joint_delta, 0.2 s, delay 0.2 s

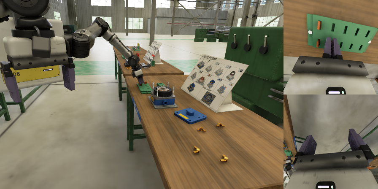R joints 105 26 -88 94 -76 98 -110, 519 -77 1131, 0 0 -100, 0 -100 0, 94. L joints 67 138 -117 106 85 -27 28, -11 728 865, 19 29 -94, 84 -54 0, 4. Torso joints 305. Camera 911 -175 1256, -66 66 -36, 70 72 2

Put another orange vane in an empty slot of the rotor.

L485512524510520488487496
